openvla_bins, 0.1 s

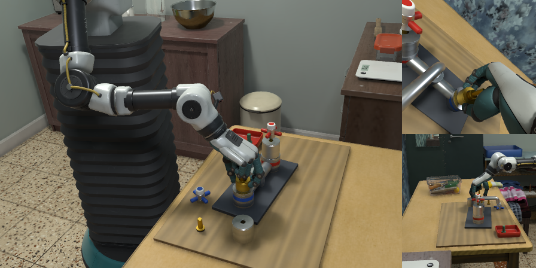R 102 108 989, 8 86 51, 92 13 -36, 26, tips 9 27 124, 24 66 125, 3 70 126, -10 43 56, -22 42 50. Base. Camera 682, -7 -86 -50

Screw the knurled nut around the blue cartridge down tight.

128 128 128 128 130 130 31 128 128 128 128 128 128 128 128 128 128 128 128 128 128 128 128 128 128
